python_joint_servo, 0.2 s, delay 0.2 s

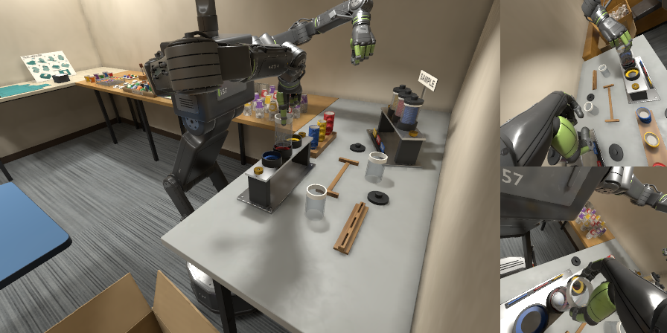R joints 104 29 -98 117 124 -53 -41, 295 20 263, 0 0 -100, -48 88 0, 52, tips 15 10 124, 24 77 125, 7 77 125, -10 42 56, -22 42 51. L joints 133 82 -112 98 125 -82 -43, 401 373 366, 1 -1 -100, -46 89 -1, 9, tips 17 -30 106, 18 -64 108, 6 -43 74, -10 -40 66, -21 -39 60. Torso joints 464. Base. Camera 683 -686 573, -52 68 -53, 81 58 -6
right.servo_j([1.819, 0.510, -1.715, 2.049, 2.157, -0.923, -0.717])
right.gripper.move(0.052)
right.move_thumb(0.015, 0.010, 0.124)
right.move_index(0.024, 0.077, 0.125)
right.move_middle(0.007, 0.077, 0.125)
right.move_ring(-0.010, 0.042, 0.056)
right.move_little(-0.022, 0.042, 0.051)
left.servo_j([2.314, 1.424, -1.948, 1.702, 2.181, -1.436, -0.758])
left.gripper.move(0.009)
left.move_thumb(0.017, -0.030, 0.106)
left.move_index(0.018, -0.064, 0.108)
left.move_middle(0.006, -0.043, 0.074)
left.move_ring(-0.010, -0.040, 0.066)
left.move_little(-0.021, -0.039, 0.060)
torso.move(0.464)
base.move(0.000, 0.000, 0.000)

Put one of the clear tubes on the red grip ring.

right.servo_j([1.844, 0.546, -1.750, 2.167, 2.016, -0.813, -0.650])
right.gripper.move(0.037)
right.move_thumb(0.017, 0.034, 0.121)
right.move_index(0.023, 0.065, 0.123)
right.move_middle(0.006, 0.066, 0.122)
right.move_ring(-0.010, 0.042, 0.057)
left.move_thumb(0.017, -0.029, 0.106)
left.move_index(0.018, -0.065, 0.107)
left.move_ring(-0.010, -0.040, 0.065)
